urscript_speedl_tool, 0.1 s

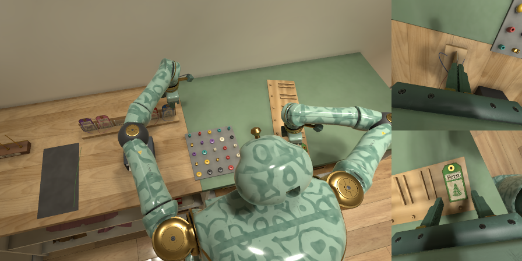R 430 894 475, 31 95 -2, -5 0 -100, 59. L -82 856 631, 0 100 0, 23 0 -97, 1. Base. Camera 964, 2 86 51, 100 -2 0

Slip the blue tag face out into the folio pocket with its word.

speedl(in_tool([0.000, 0.000, 0.000, 0.00, 0.00, 0.00]), a=5) # right
rq_move(119) # right
speedl(in_tool([0.002, -0.001, 0.006, 0.00, 0.00, 0.00]), a=5) # left
rq_move(255) # left
set_base([0.000, 0.000, 0.00])
